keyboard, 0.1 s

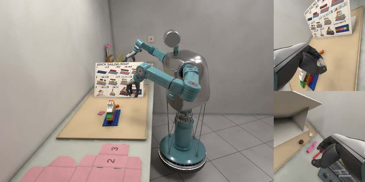R -85 420 1627, 0 100 -1, -100 0 -3, 40, tips 15 19 124, 21 74 125, 4 74 125. L -43 467 1022, 0 100 0, 75 0 -66, 27, tips 16 -26 124, 21 -67 125, 4 -67 125. Base. Camera 617, -2 40 92, 100 5 0

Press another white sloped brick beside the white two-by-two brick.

L> a15 s7 q4 x15
